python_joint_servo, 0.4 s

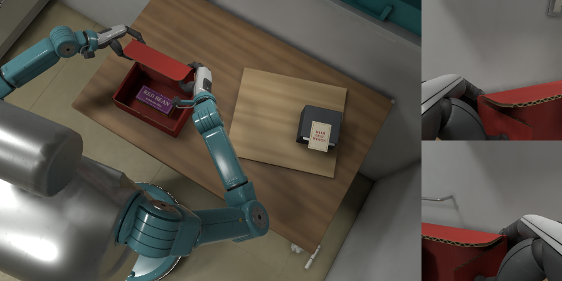R joints 24 39 -41 113 25 -41 73, 490 -92 180, 18 69 -70, 98 -11 14, 25, tips 15 25 123, 21 67 124, 4 64 124. L joints 30 32 -37 99 57 -41 35, 511 73 179, -1 -71 -71, -98 15 -14, 20, tips 15 -27 124, 21 -63 124, 4 -60 125. Torso joints 407. Base. Camera 34 -368 1328, 25 11 -96, 38 -92 0
right.servo_j([0.417, 0.672, -0.712, 1.975, 0.437, -0.715, 1.269])
right.gripper.move(0.025)
right.move_thumb(0.015, 0.025, 0.123)
right.move_index(0.021, 0.067, 0.124)
right.move_middle(0.004, 0.064, 0.124)
left.servo_j([0.519, 0.566, -0.645, 1.735, 0.991, -0.716, 0.615])
left.gripper.move(0.020)
left.move_thumb(0.015, -0.027, 0.124)
left.move_index(0.021, -0.063, 0.124)
left.move_middle(0.004, -0.060, 0.125)
torso.move(0.407)
base.move(0.000, 0.000, 0.000)

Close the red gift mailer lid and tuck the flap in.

right.servo_j([0.408, 0.658, -0.705, 1.977, 0.414, -0.727, 1.283])
right.gripper.move(0.010)
right.move_thumb(0.016, 0.036, 0.122)
right.move_index(0.021, 0.061, 0.124)
right.move_middle(0.004, 0.058, 0.123)
left.servo_j([0.513, 0.558, -0.639, 1.738, 0.970, -0.718, 0.638])
left.gripper.move(0.001)
left.move_thumb(0.016, -0.039, 0.121)
left.move_index(0.021, -0.055, 0.123)
left.move_middle(0.004, -0.053, 0.123)
